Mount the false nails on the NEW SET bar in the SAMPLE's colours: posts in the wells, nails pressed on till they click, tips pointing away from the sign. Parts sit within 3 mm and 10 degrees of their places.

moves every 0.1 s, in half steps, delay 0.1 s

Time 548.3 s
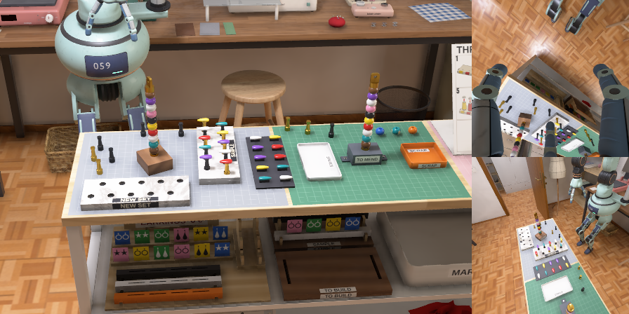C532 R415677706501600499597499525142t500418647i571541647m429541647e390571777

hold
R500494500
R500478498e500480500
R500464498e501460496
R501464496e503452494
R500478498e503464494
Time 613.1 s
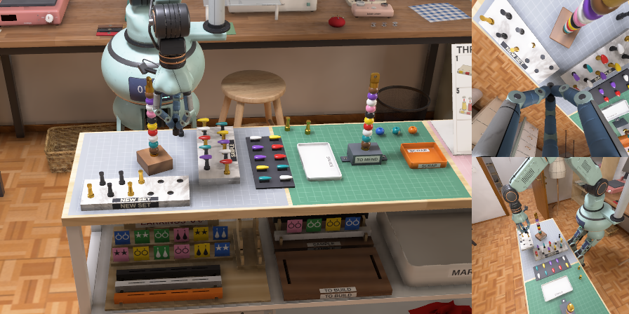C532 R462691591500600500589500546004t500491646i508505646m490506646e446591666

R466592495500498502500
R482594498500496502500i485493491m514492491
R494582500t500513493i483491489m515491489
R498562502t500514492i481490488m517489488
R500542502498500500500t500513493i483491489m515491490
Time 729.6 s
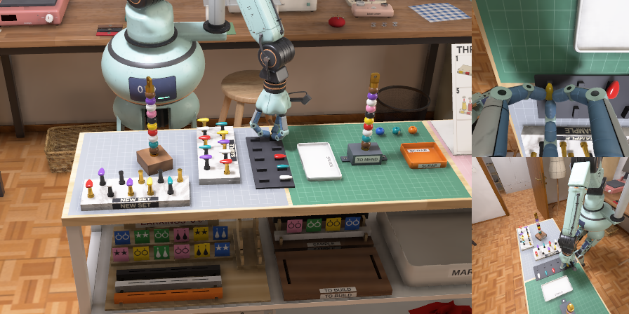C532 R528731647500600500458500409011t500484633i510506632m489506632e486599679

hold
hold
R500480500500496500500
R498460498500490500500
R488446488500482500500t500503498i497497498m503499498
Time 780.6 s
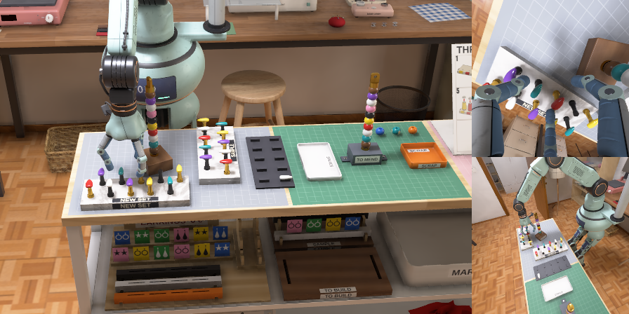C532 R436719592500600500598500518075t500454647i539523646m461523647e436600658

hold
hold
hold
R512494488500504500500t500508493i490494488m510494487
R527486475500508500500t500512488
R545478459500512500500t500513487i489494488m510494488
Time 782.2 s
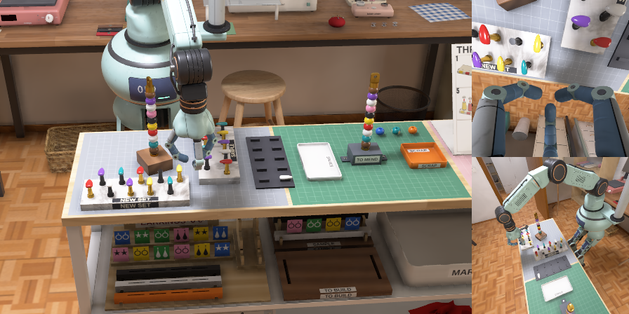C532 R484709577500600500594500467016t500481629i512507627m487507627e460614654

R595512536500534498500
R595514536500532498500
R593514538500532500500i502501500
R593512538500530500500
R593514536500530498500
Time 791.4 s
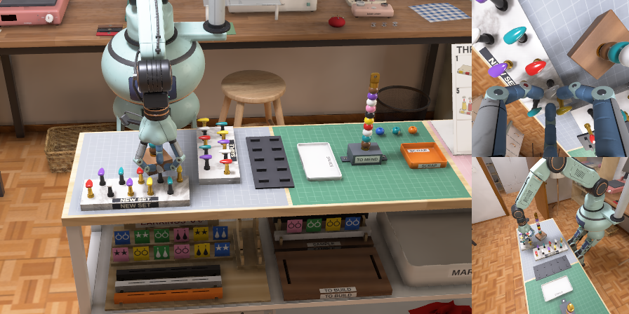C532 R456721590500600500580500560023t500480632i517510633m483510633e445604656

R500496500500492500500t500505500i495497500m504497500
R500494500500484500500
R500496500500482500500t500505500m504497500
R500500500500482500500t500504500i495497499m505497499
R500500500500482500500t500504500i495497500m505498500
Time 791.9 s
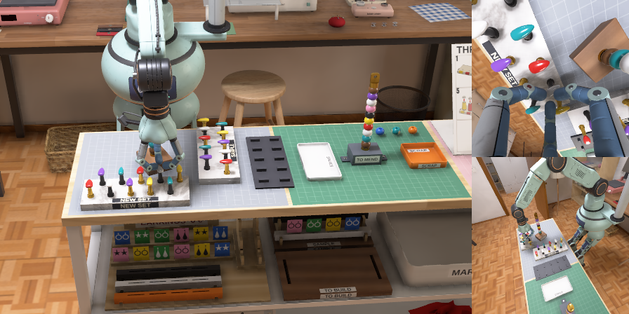C532 R456720590500600500572500570011t500486632i511507633m488507633e445604656

R500500500500482500500t500504500m505498500
R500502500500482500500t500504500i496497500m504498500
R500504500500484500500t500504500i495497500m504497500
R500508500500490500500t500504500m504497500
R500514500t500505500m504498500
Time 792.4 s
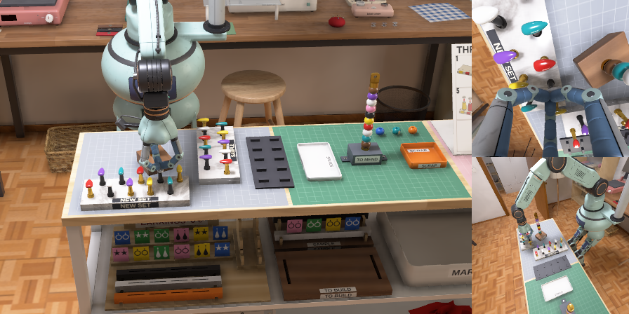C532 R456721590500600500561500579000t500491633i506503634m493504634e445604656

R500516500t500502498i496498497m503498497
R498522502t500503498i495498497m505498497
R500528500i495497497
R500530500t500510494i485492489m515492489
Rt500517487i476487478m523487478
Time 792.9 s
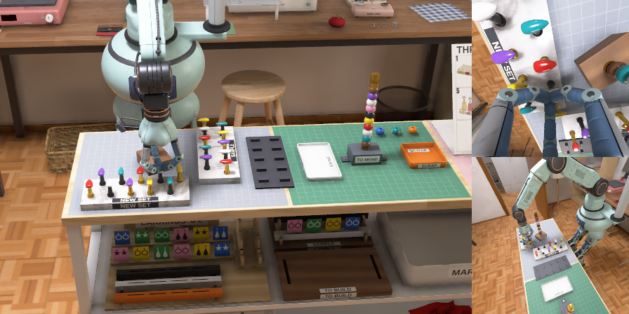C532 R456722590500600500561500580000t500493631i506503631m494503631e446605656

R500528500500502500500t500520483i472485470m527485471
R500526500500512500500i473484472m526485472
R500526500502522500500t500519484
R500526500502526500500
R500526500502526500500
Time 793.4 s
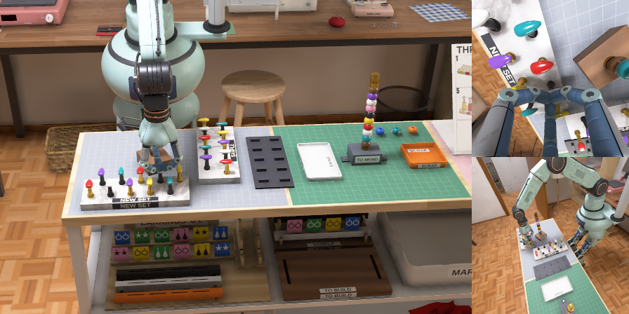C532 R456722590500600499570500571000t500494630i506503631m494503631e446605656

R500526500502528502500
R500522500502526502500
R498512500502516500500
R498500500
R498500502i473485471
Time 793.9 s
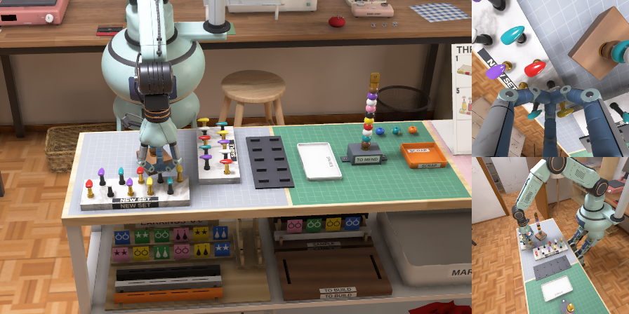C532 R456722590500600500581500558000t500494631i505502632m495503632e446605656

hold
Rm526486470
R500502500i473485470
R500500500i474485471m526486471
R500494500t500512489i481490481m518490481
R500490500t500497497i499500494m501500494
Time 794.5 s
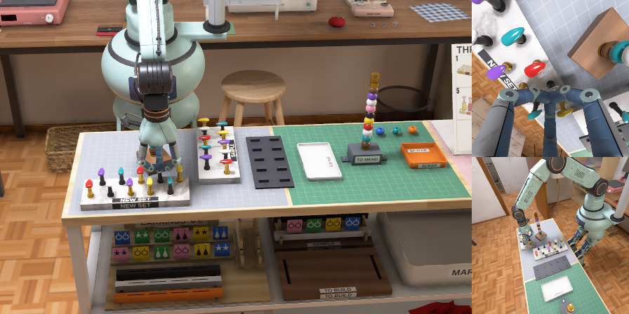C532 R456722590500600500581500558000t500494631i505502632m495502632e446604656

R500488500t500486501i512508500m488508500
R500492500t500485502i514509501m487509501
Ri512507503m489507503
R500500500
hold
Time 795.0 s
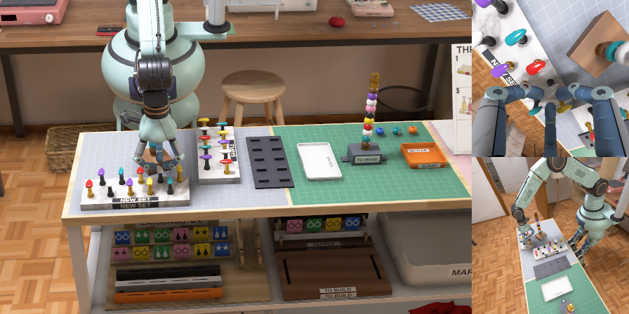C532 R456720590500600500581500558025t500478632i518510632m483510632e445603657

hold
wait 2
R500500500500498500500t500499500i502501500m498501500
R498502504500490500500
R498504508500480500500
R498506510500474500500
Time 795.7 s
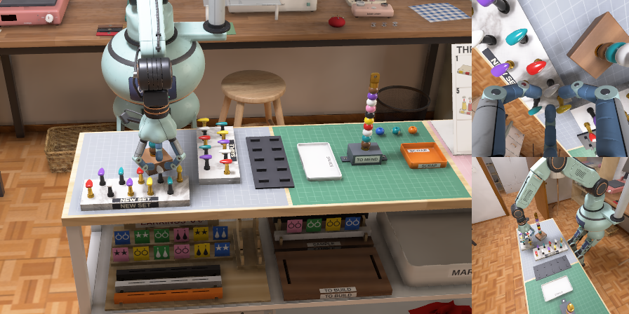C532 R455720590500600500578500562030t500477633i520511632m480511633e445603657

R498506510500472500500
R498508508500474500500
R498510502500484500500
R500512500
R500508500
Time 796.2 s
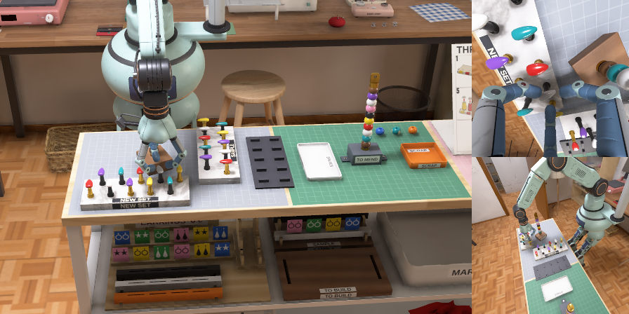C532 R455722592499600500564500577031t500477633i521512632m480512633e445603657

R500504500
hold
R500502500
hold
hold
Rt500505500i496498500m504498500
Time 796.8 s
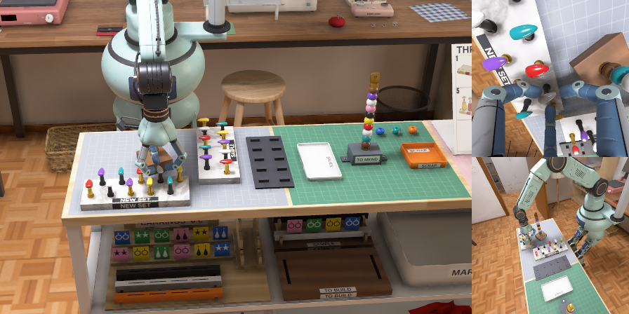C532 R455723592499600500564500577031t500477633i521512632m480512633e445604656

Rt500506500
Ri496498500m504497500
Rt500504500i496498500m504497500
Rt500503500i496498500m504497500
Rt500503500i496498500m505498500
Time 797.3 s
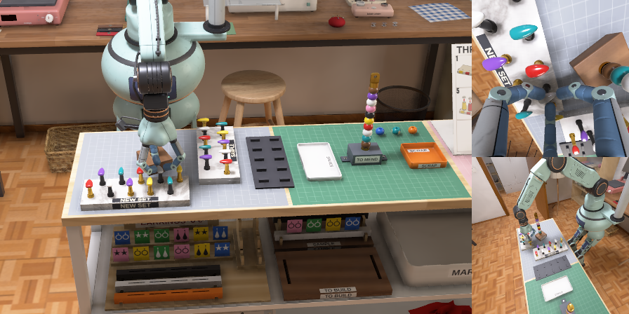C532 R455723592499600500564500577018t500484633i515509632m485508633e445604656

Rt500504500i496498500m505498500
Rt500499499i498499500m500500499
Rt500501498i498499498m502498497
Rm503498497
R500500500500502500500
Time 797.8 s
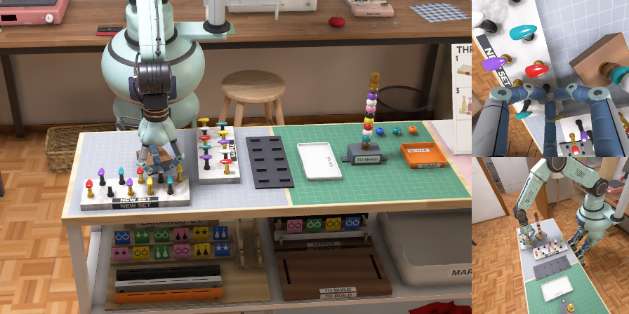C532 R455723592499600500564500577014t500485632i513507632m487508633e445604656

R502500500500514500500
R502500502500526500500
R502500502500532500500m503498498
R502498502500532500500
R502500500500520500500
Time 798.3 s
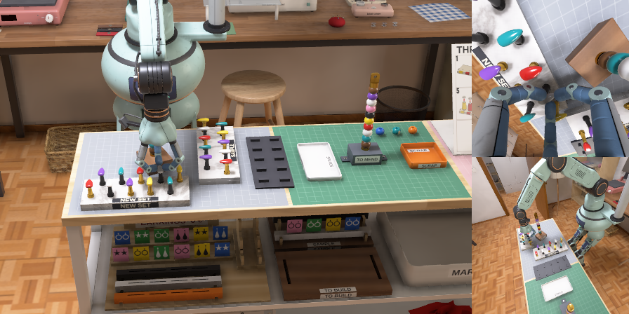C532 R455723592500600500580500560014t500485632i513507632m487508633e446603657

hold
R500500500
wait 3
Rt500501500i499500500m502499499
Rt500501500i499500500m501500500
Rt500498500i502501500m498501500
Rt500495500i504502500m496502500
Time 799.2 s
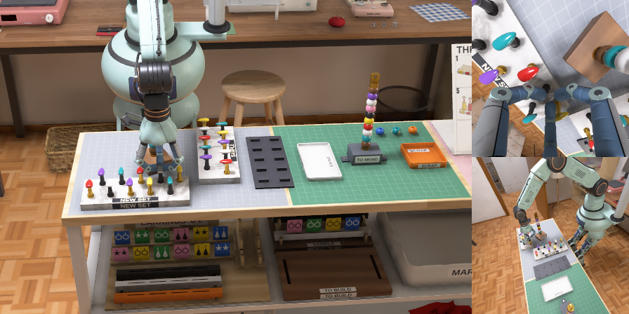C532 R455723592500600500582500558014t500485632i513508632m487508633e446603657

Rt500492500i506504500m492504500
Ri506503501m494503500
hold
hold
Ri501501500
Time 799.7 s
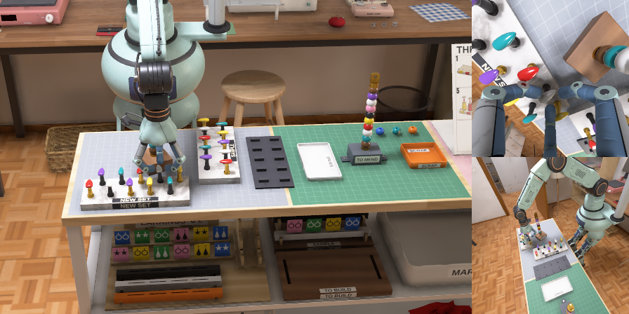C532 R455723592500600500581500558030t500477632i519511632m480511633e446603657

hold
hold
hold
R500492500
R500474500
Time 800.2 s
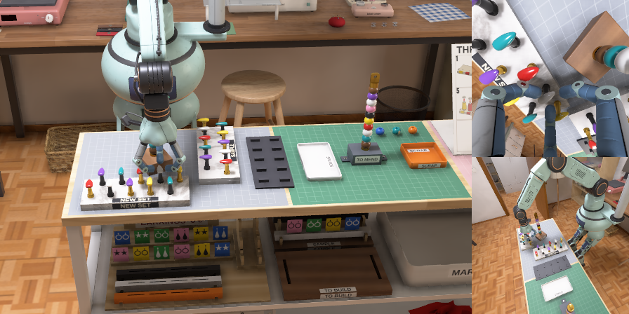C532 R455722592500600500581500558031t500476632i520512632m480512633e446603657

R502450500
R504426498
R512420496500502500500
R526430491
R544450483500500500500
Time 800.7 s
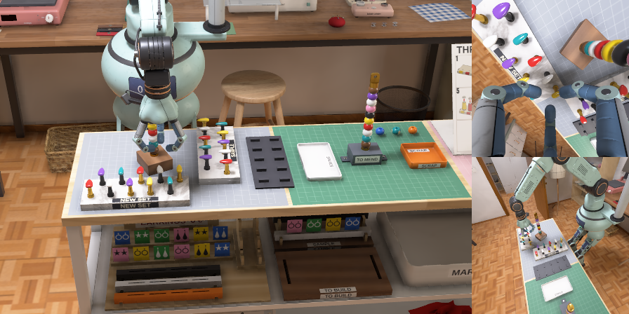C532 R459704591500600500582500557031t500476632i520512632m480512633e446595663

R562474477
R576488480
R582492494
R580490514
R571486537
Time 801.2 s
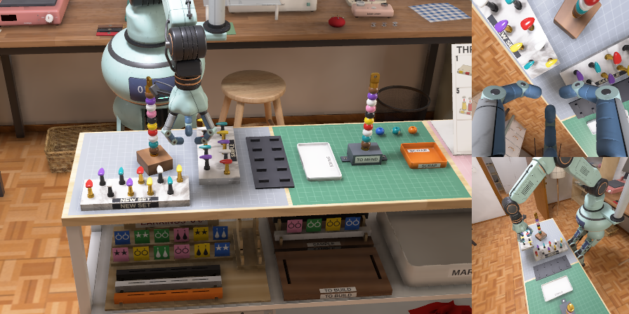C532 R479699589500600500582500558031t500476632i520512632m480512633e455598663

R559484549
R547484549
R535488541
R525492529
R516496514
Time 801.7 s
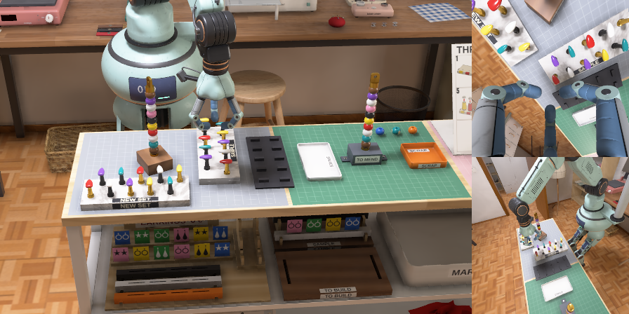C532 R491696601500600500582500557031t500476632i520512632m480512633e460591670

R506498506
hold
hold
hold
R484500490t500499500i502501500m499501499
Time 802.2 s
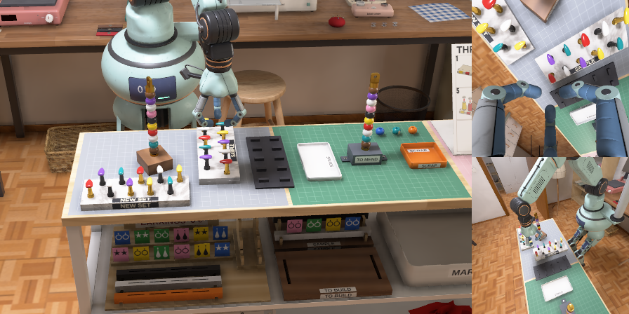C532 R492695602500600500582500558031t500476632i520512632m480512633e460591670

R464498477
R443498465m499501500
R423498454500502500500
R413498448
R411500448500502500500
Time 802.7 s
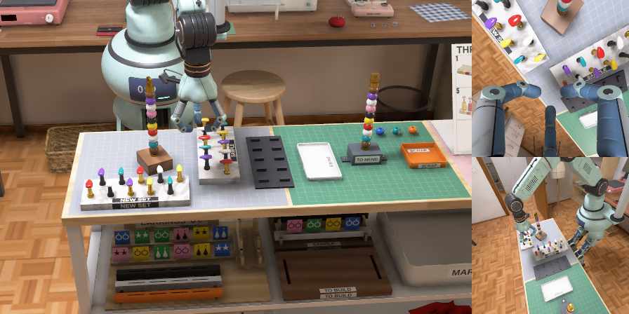C532 R475695591500600500582500557034t500476632i522513632m478512633e453594665

R409512458
R411524470500502502500
R422538490
R436550509498502500500
R444562523
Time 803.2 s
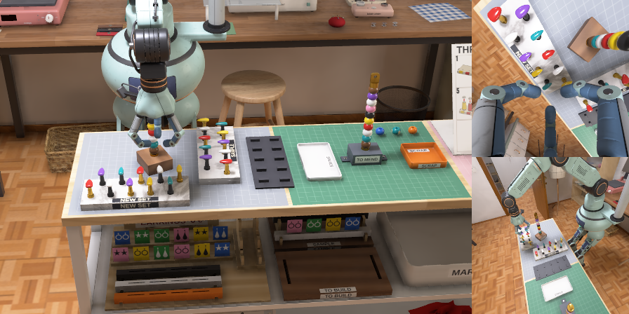C532 R453703585500600500583500555034t500476632i522513632m478513633e443598660

R451566529500502500500
R466558523
R478550516
R488534508
R496524504
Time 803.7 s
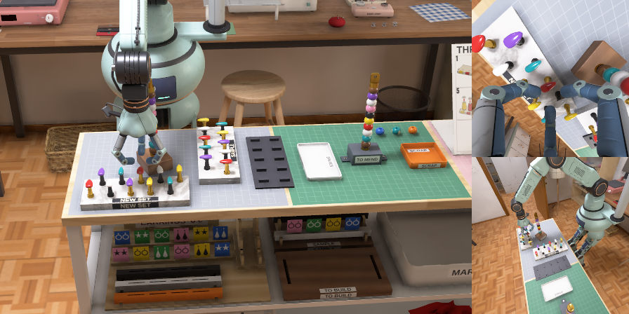C532 R444718590500600500584500555034t500476632i522513632m478513633e439601658

R500516500
R502510500
R502506500
R500502500
hold
